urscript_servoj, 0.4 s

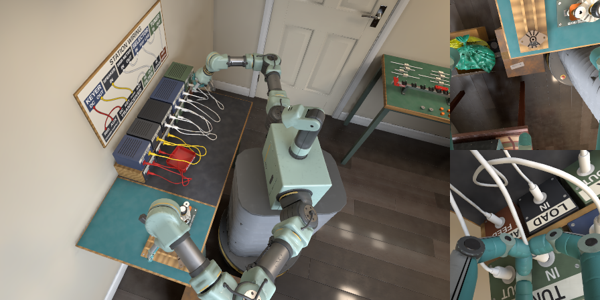R joints 94 98 -94 100 98 -74 18, 408 -645 118, 46 -17 -87, 88 17 44, 0, tips 0 -1 132, 9 7 132, -8 3 131. L joints 120 48 -93 97 -118 136 -89, 457 281 311, 0 0 -100, 0 -100 0, 142, tips 0 82 147, 71 -41 147, -71 -41 147. Torso joints 263. Base. Camera 353 513 1190, -7 -56 -83, -100 5 5
servoj([1.6438, 1.7130, -1.6372, 1.7421, 1.7158, -1.2955, 0.3119]) # right
rq_move(255) # right
set_thumb([0.000, -0.001, 0.132]) # right
set_index([0.009, 0.007, 0.132]) # right
set_middle([-0.008, 0.003, 0.131]) # right
servoj([2.0908, 0.8459, -1.6182, 1.6942, -2.0639, 2.3689, -1.5589]) # left
rq_move(0) # left
set_thumb([0.000, 0.082, 0.147]) # left
set_index([0.071, -0.041, 0.147]) # left
set_middle([-0.071, -0.041, 0.147]) # left
set_torso([0.263])
set_base([0.000, 0.000, 0.0000])

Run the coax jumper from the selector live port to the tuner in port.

servoj([1.6446, 1.7033, -1.6366, 1.7321, 1.7139, -1.2894, 0.3110]) # right
set_thumb([0.000, 0.003, 0.130]) # right
set_index([0.006, 0.004, 0.130]) # right
set_middle([-0.006, 0.003, 0.130]) # right
servoj([2.0899, 0.8443, -1.6189, 1.6915, -2.0642, 2.3683, -1.5600]) # left
set_base([0.000, 0.000, 0.0006])
